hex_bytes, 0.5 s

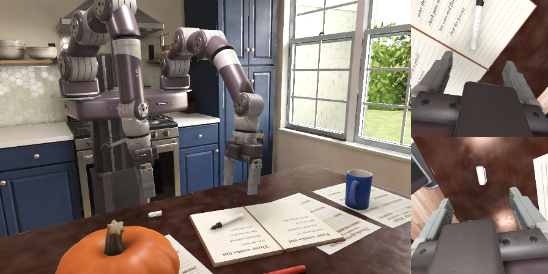R -178 326 813, 8 100 2, 38 -1 -92, 94. L 89 320 795, -11 99 -10, -62 0 79, 84. Camera 421, 0 22 98, 100 2 0

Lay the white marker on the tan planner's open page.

78079667280080080000076E88666180A802803000
